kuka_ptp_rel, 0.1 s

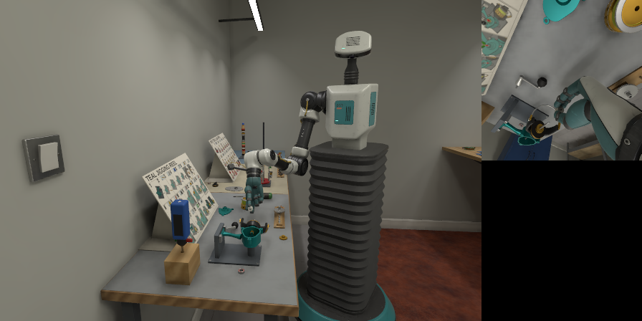R joints 15 5 101 24 -84 152, 571 -196 884, 79 52 -32, -28 -15 -95, 7, tips 14 33 124, 23 52 125, 6 59 126, -10 43 56, -22 42 51. Torso joints 390. Base. Camera 1402 432 1300, -76 -61 -21, -62 78 -2

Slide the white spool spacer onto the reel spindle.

PTP_REL {A1 0.80, A2 -1.39, A3 -2.23, A4 0.36, A5 2.27, A6 0.36}
GRIP(0.0)
SET_thumb({thumb_x 0.5, thumb_y 1.1, thumb_z 0.1})
